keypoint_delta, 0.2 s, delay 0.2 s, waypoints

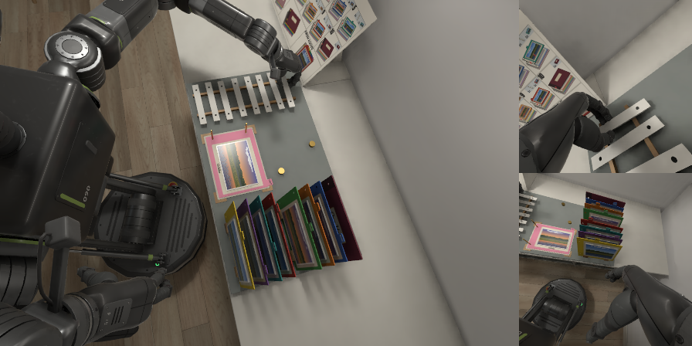R -177 488 -19, -41 88 25, 89 44 -9, 96, tips 15 -12 123, 23 106 124, 6 106 125, -10 40 66, -22 39 60. L 160 753 584, 0 100 0, -97 0 -24, 16, tips 15 -31 124, 24 -62 126, 6 -63 125, -10 -40 59, -21 -40 54. Base. Camera 1592, 9 94 32, 100 -9 0

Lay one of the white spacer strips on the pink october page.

R500500500499500500500500501t500500500m500500500r500500501l501500500 L476470473513499507486499491t501492498i499504499m500504499r500499498l500499498 B500500500
